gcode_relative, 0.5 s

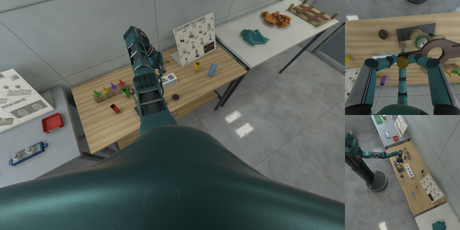R 622 131 294, 0 0 -100, 0 100 0, 26, tips 0 -21 153, 19 11 152, -18 11 152. Base. Camera 91 3 882, 43 2 -90, 6 -100 0

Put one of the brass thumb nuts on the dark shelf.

G91 G1 X0.0 Y0.1 Z0.5 A0.2 B0.2 C51.6 S37.6
M100 (thumb) 0.0 -6.7 -0.3
M100 (index) 4.1 1.7 -0.2
M100 (middle) -4.5 2.0 0.0
